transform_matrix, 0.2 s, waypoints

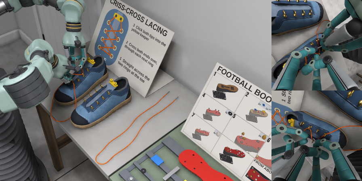R 476 7 116, 37 39 -84, -81 -31 -50, 7, tips 0 24 113, 5 1 144, -6 1 144. L 502 33 129, -18 -39 -90, -82 -44 36, 21, tips 0 -28 101, 12 -7 147, -12 -7 146. Base. Camera 423 -1027 1000, 22 68 -70, 95 -31 0
right matrix: 0.451 -0.811 0.373 0.476 -0.870 -0.306 0.388 0.007 -0.200 -0.499 -0.843 0.116; gripper: 0.007; thumb: 0.000 0.024 0.113; index: 0.005 0.001 0.144; middle: -0.006 0.001 0.144
left matrix: 0.540 -0.822 -0.182 0.502 -0.807 -0.445 -0.389 0.033 0.239 0.357 -0.903 0.129; gripper: 0.021; thumb: 0.000 -0.028 0.101; index: 0.012 -0.007 0.147; middle: -0.012 -0.007 0.146
base: 0.000 0.000 0.000

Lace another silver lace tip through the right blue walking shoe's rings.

right matrix: 0.377 -0.868 0.322 0.483 -0.882 -0.231 0.410 -0.010 -0.282 -0.439 -0.853 0.110; gripper: 0.016; index: -0.012 -0.002 0.133; middle: 0.012 -0.003 0.133
left matrix: 0.541 -0.817 -0.198 0.524 -0.821 -0.462 -0.337 0.016 0.184 0.345 -0.921 0.129; thumb: 0.000 -0.029 0.103; middle: -0.011 -0.007 0.147
